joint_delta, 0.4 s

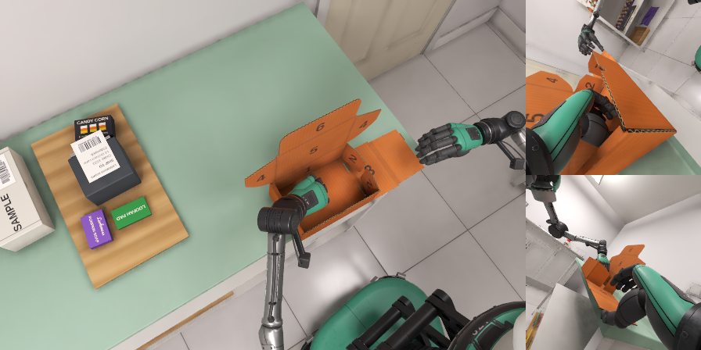R joints -5 48 13 98 138 -72 -88, 424 -269 33, 28 74 -61, 21 57 79, 51, tips 15 14 124, 21 80 125, 4 80 125, -12 81 122, -28 83 109. L joints 57 31 -45 93 81 -73 -67, 539 40 19, 33 -12 -93, 23 97 -4, 25, tips 14 -26 124, 21 -65 125, 5 -67 125, -13 -68 122, -27 -70 109. Torso joints 229. Base. Camera 393 317 962, 26 -24 -94, -63 -78 2

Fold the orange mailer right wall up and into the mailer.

R537489456510472520513501t500500500i500500500m500500500r500500500l500501500 L495496490487492501492503t504499500i502491502m500500500r500500500l500500500 B500500500
